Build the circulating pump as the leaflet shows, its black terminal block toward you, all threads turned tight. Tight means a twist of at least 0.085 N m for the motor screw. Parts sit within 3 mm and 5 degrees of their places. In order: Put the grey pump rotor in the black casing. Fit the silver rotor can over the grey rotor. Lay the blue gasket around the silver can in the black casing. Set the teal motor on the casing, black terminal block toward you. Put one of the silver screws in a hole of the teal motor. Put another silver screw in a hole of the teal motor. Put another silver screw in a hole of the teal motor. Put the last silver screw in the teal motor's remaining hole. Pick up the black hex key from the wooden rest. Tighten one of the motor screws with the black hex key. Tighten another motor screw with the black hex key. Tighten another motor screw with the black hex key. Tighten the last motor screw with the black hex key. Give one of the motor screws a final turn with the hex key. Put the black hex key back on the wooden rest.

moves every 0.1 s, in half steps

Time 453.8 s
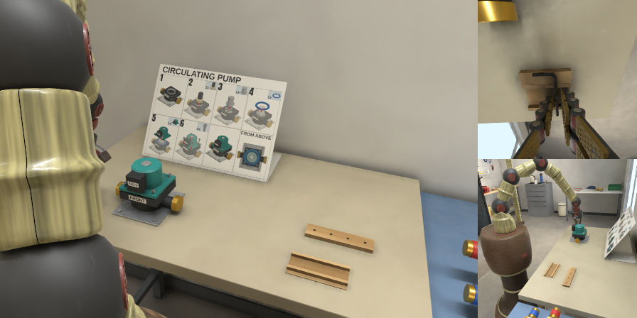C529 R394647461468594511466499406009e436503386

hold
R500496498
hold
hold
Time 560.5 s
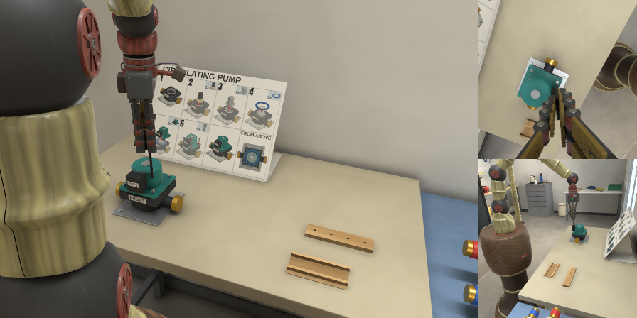C529 R452603443500600500522500402004e457474355

R503542492500400500500
R503532494500426500500
R503514494502460500500
R501502494502484500500
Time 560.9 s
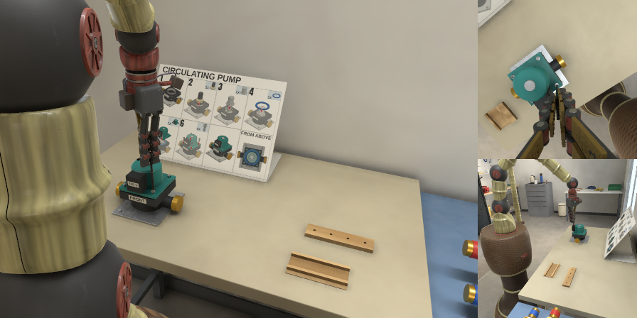C529 R452610442500600500562500422004e457476358

hold
hold
hold
hold
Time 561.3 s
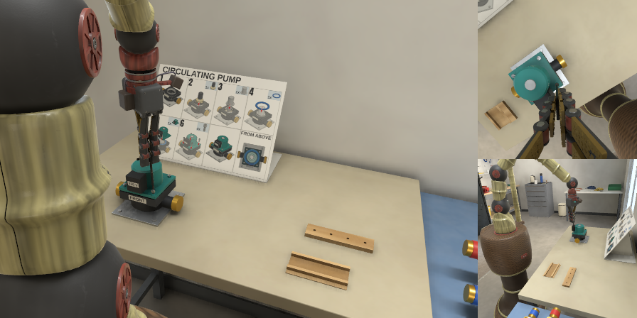C529 R452609442500600500562500422004e457476358

R500498498
R499500496
R499502496
R499504496
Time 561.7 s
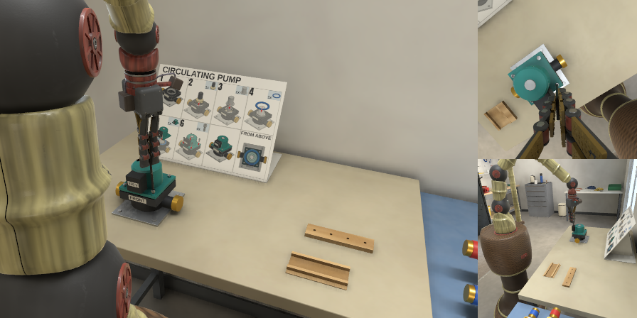C529 R452610442500600500562500422004e457476358

R500504498
R502504498
hold
hold
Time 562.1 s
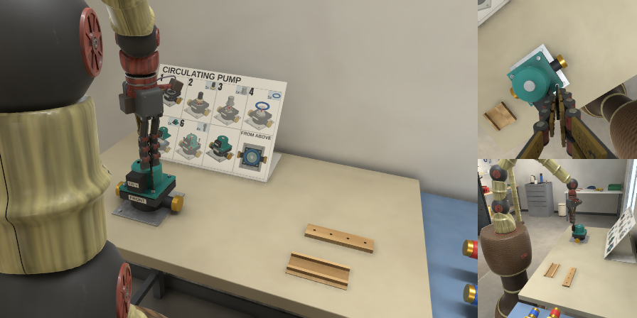C529 R452611442500600500562500422004e457477359

R499498496
hold
hold
R500498500500548502500
